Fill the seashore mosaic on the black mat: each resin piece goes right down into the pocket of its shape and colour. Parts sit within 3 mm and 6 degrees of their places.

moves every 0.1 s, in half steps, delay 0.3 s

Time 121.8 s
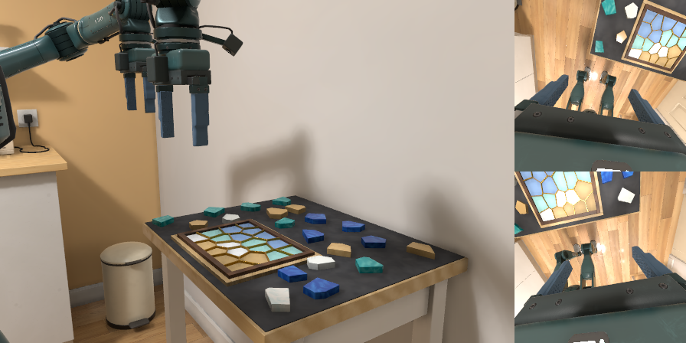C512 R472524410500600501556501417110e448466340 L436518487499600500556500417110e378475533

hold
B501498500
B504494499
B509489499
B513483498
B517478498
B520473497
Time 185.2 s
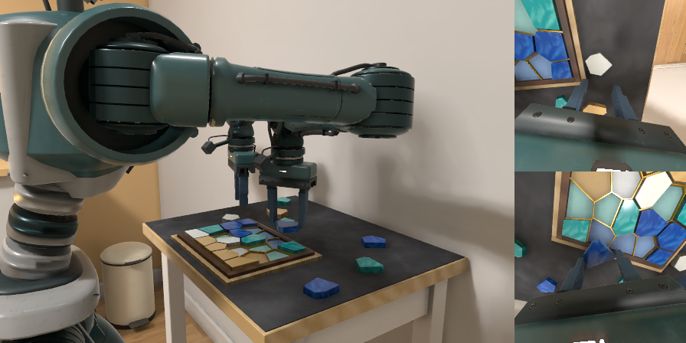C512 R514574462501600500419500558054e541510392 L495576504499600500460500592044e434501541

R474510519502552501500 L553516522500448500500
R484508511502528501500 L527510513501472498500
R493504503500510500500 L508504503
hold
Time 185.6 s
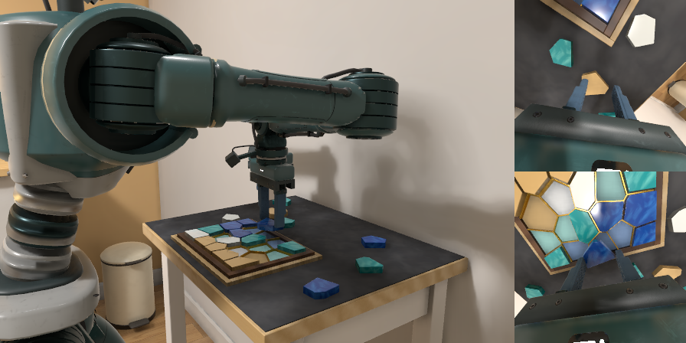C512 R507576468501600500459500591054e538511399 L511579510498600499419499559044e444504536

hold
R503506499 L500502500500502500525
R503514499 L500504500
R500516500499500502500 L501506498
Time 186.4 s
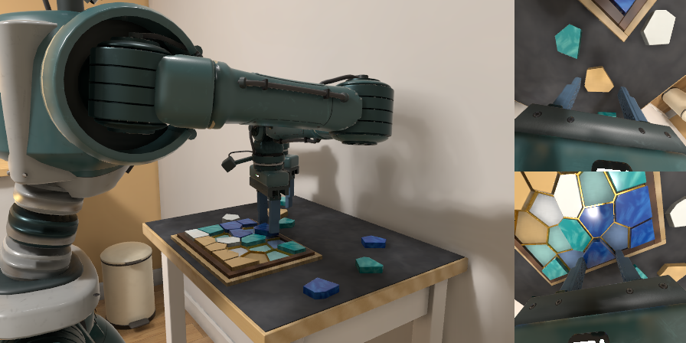C512 R506580468500600500463500593054e538514400 L512580510499600500417499556069e445505536

R500502500 L498520499
hold
L500504500
hold
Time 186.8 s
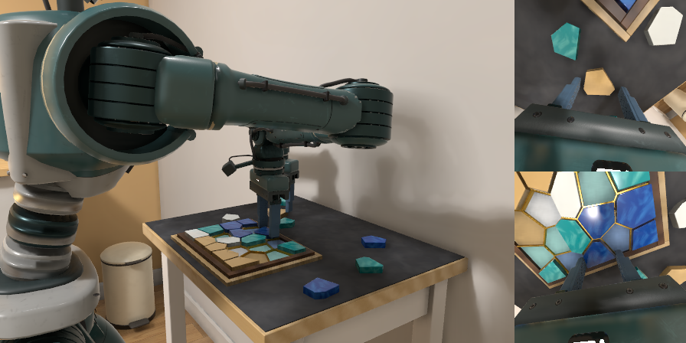C512 R506581468500600500463500593054e538514400 L512584510499600500417499556069e445507535

hold
R500500500500500500510 L500500500500500500483
R500500500500500500505
hold
hold
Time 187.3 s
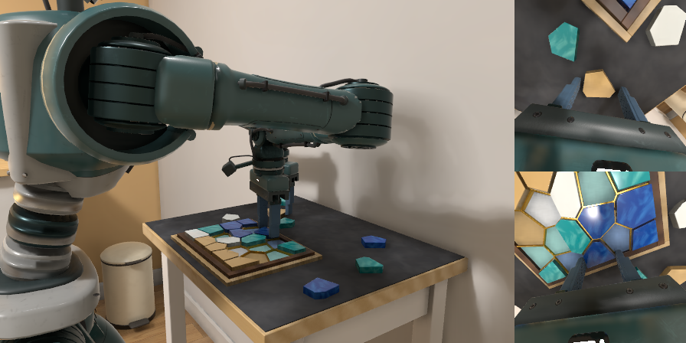C512 R506581468500600500463500593055e538514400 L512585510499600500417499556066e445507535

R500498500 L500496500
R500486500 L500478500
R504472498 L499460497500504500500
R521470490500508500500 L497458482500522500500
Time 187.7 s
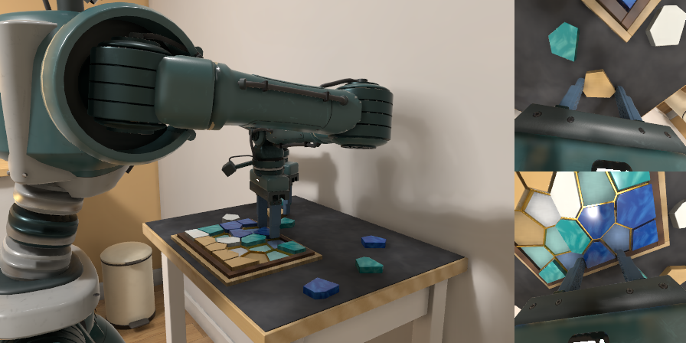C512 R506581468500600500463500593059e538514400 L512584510499600500417499556056e445507535

R543476478500518500500 L495464463500542500500
R568484465500528500500 L492478445500566500500
R585492460500538500500 L491488432500582500500
R594496460500544500500 L490494427499588502500e524492485
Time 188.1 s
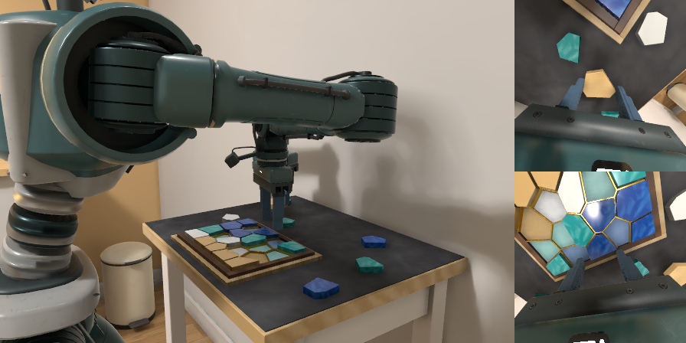C512 R511575465500600500469500595059e540511396 L511576506499600500428500569056e445503536

R596498464500546500500 L488496426499590502500e529490481
R598502473498550499500 L489498424500590500500
R600504481498554499500 L488498426500590500500
R600504495500560500500 L488498426500590500500
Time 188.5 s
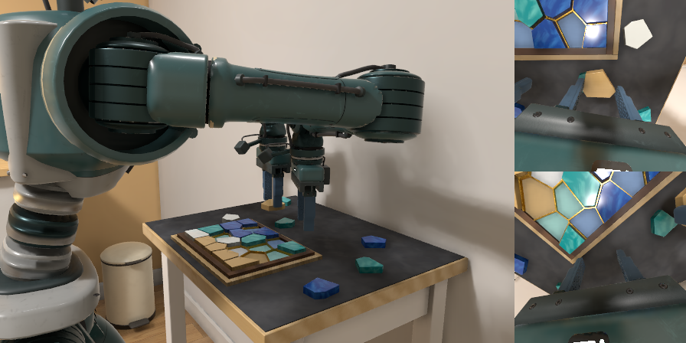C512 R531574457500600501500499600059e543510382 L509574491499600500485500599056e450501533

R597508508500564500500 L488500426499590502500
R578516519498556499500 L490500427497590501500
R555520526499544497500 L490500427498590499500
R527514517501524498500 L488502426500590500500
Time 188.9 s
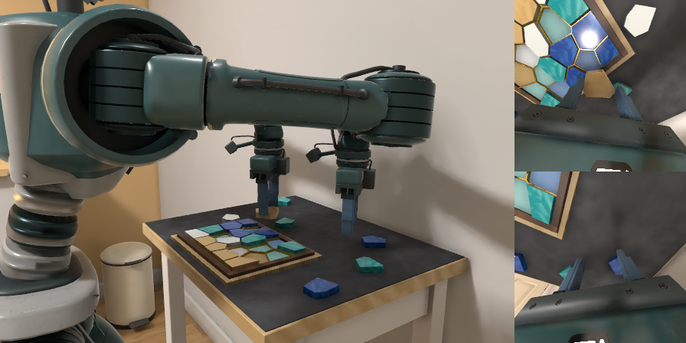C512 R552575456499600500544500590059e543511381 L506574475499600501552500586056e457501527

R507504507 L488502426500590500500
L488502426500590500500e537498457
R499500502 L488504426500590500500e537496453
R498502499500500500500 L490506427499590502500
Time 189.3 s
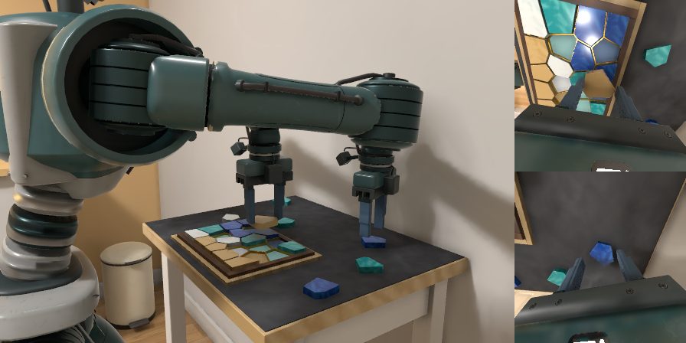C512 R560577459499600500562500579059e542513386 L504574458499600500594501533056e464502519

L490506430497588501500
L491510440498574499500
L493516455500554500500
L496512476500528500500
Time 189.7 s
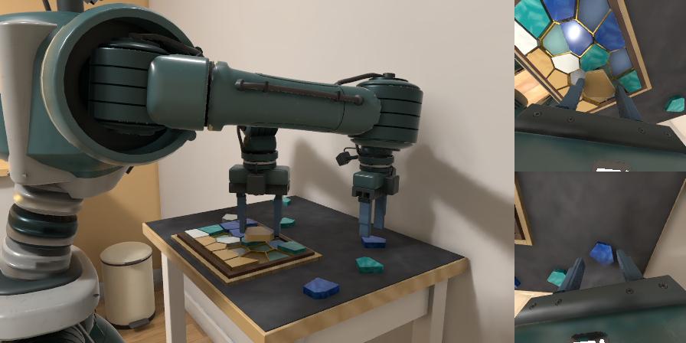C512 R560578459499600500562500579059e542513386 L501575442499600500594501466056e472503509

hold
hold
L500500500500500500500
hold
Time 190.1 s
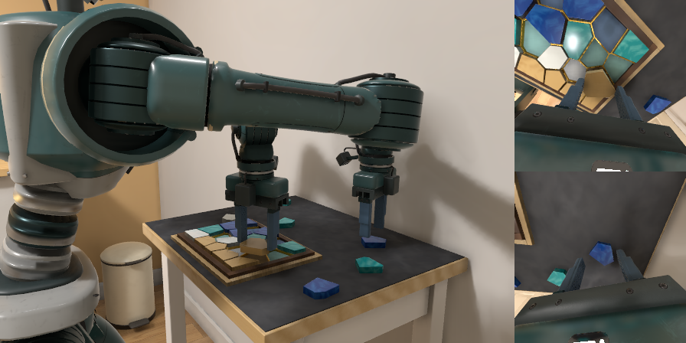C512 R560578459499600500562500579059e542513386 L500577436499600500582501443056e475504504

R502510501 L500506500
R502520501499502497500 L500514500
R500524500 L500518500500502500500
R500518500500500500500 L500518500
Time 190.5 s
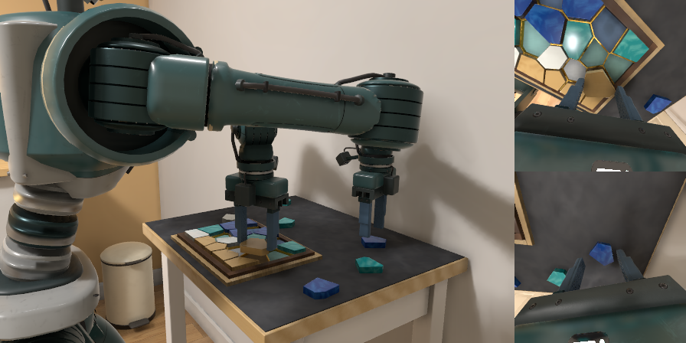C512 R560578459499600500562500579059e542513386 L500578436499600500582501443056e475505504

R500510500 L500514500
R500504500 L500510500
L500506500
hold
